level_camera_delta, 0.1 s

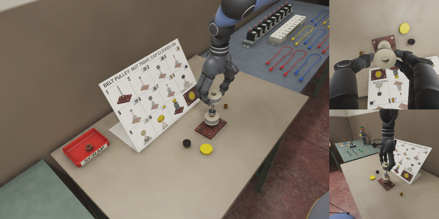R 147 569 689, -1 100 0, -86 -1 -51, 48, tips 0 -35 176, 15 35 178, -15 36 178. Base. Camera 743, -5 67 74, 100 7 0

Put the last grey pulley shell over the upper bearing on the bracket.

R500504500500500500485t500514496i500489498m500488497 B500500500
